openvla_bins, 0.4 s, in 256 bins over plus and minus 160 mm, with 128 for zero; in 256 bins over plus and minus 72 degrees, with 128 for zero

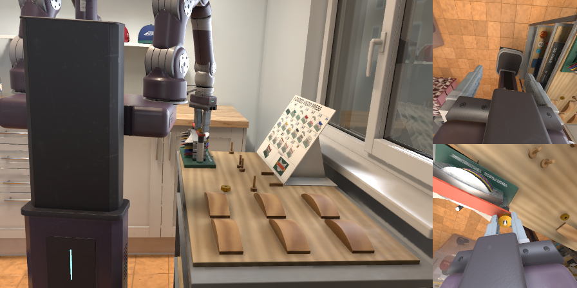R -54 -59 1467, -7 97 24, 74 21 -64, 28. L -465 -219 1477, -6 97 23, 100 6 1, 94. Base. Camera 455, 6 -97 -24

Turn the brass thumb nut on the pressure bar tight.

128 128 128 122 215 149 0 128 128 128 128 128 128 255 128 128 128
